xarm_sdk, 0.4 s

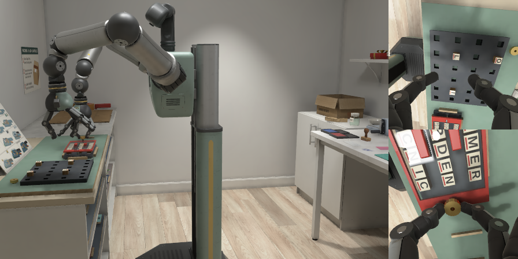R 449 -111 80, 0 0 -100, 99 -13 0, 19, tips 0 -20 144, 23 102 130, 0 16 146, -23 101 130. L 458 350 180, -6 1 -100, 100 1 -6, 43, tips 0 31 145, 23 -103 129, 0 -30 146, -23 -102 129. Base. Camera 216 1772 454, -15 -97 -19, -99 16 0
right.set_servo_cartesian([449.1, -111.0, 80.4, 180.0, 0.1, 82.7])
right.set_gripper_position(128)
right.move_thumb(0.0, -20.3, 144.2)
right.move_index(23.0, 101.7, 130.1)
right.move_middle(0.0, 16.4, 146.3)
right.move_ring(-23.0, 101.1, 130.4)
left.set_servo_cartesian([458.2, 349.9, 180.0, -176.8, -0.5, 90.5])
left.set_gripper_position(293)
left.move_thumb(0.0, 31.4, 144.9)
left.move_index(23.0, -102.9, 128.7)
left.move_middle(0.0, -29.8, 146.4)
left.move_ring(-23.0, -102.4, 129.0)
base.move(0.0, 0.0, 0.0)

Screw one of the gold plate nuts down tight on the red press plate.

right.set_servo_cartesian([449.4, -111.0, 74.5, 179.9, 0.1, 82.7])
right.set_gripper_position(30)
right.move_thumb(0.0, -7.0, 138.9)
right.move_index(23.0, 101.7, 130.2)
right.move_middle(0.0, -4.7, 137.1)
right.move_ring(-23.0, 101.4, 130.1)
left.set_servo_cartesian([458.1, 349.8, 180.2, -176.8, -0.5, 90.5])
left.set_gripper_position(296)
left.move_thumb(0.0, 31.2, 144.8)
left.move_index(23.0, -103.1, 128.8)
left.move_middle(0.0, -30.0, 146.3)
left.move_ring(-23.0, -102.5, 128.9)
base.move(0.0, -0.1, 0.0)
